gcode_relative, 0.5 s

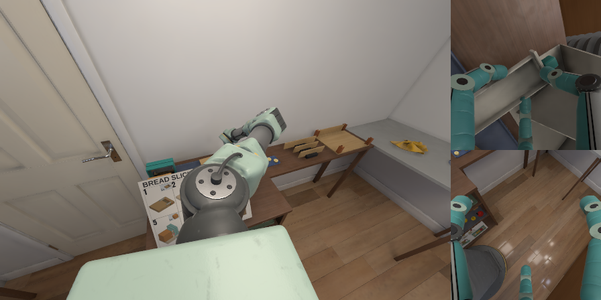R 434 -61 409, 48 56 -67, 54 -80 -28, 142, tips 0 -82 147, 71 41 147, -71 41 147. L 200 557 74, 17 -57 -80, 28 -75 60, 50, tips 0 29 146, 30 -19 146, -29 -18 146. Base. Head 80 40. Camera 40 86 709, 13 75 -65, 98 -17 0

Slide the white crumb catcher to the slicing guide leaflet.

T1 G91 G1 X0.1 Y-0.4 Z-0.1
T2 G91 G1 X0.5 Y-3.3 Z-19.4 A9.2 B2.2 C-1.3 S35.2
